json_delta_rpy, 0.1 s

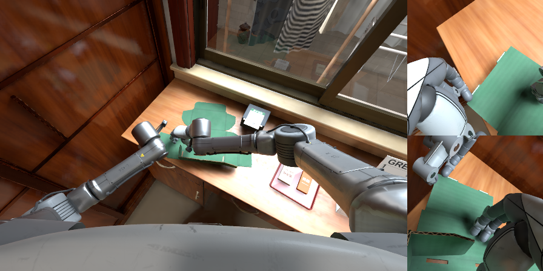R 560 129 19, 1 0 -100, 50 87 0, 60, tips 12 12 134, 25 89 136, 6 89 135, -12 89 131. L 497 226 44, -9 -37 -92, -44 -82 38, 30, tips 15 -21 122, 15 -88 125, 7 -47 81, -11 -44 72. Base. Head 2 58. Camera 119 4 815, 53 2 -85, 4 -100 0

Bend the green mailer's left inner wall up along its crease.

{"right": {"grip": 0.57}, "left": {"position": {"x": 5.1, "y": -9.6, "z": 5.7}, "rotation": {"roll": -1.0, "pitch": 0.4, "yaw": -0.1}, "grip": 0.16, "index": {"index_x": 0.2, "index_y": 1.2, "index_z": -0.2}}}
